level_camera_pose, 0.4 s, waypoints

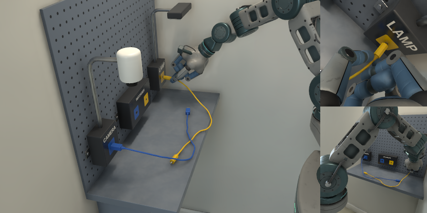R 20 542 1158, -67 71 22, 32 0 95, 3, tips 0 -12 158, -16 0 127, 0 10 158, 23 0 96. Base. Camera 1464, -3 50 87, 100 7 0
R505636540433571522532500595003t500500500i500500500m500500500r500500500 B500500500

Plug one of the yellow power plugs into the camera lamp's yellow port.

R503635541433571522532500595000t500504498i496500496m500494496r500500503
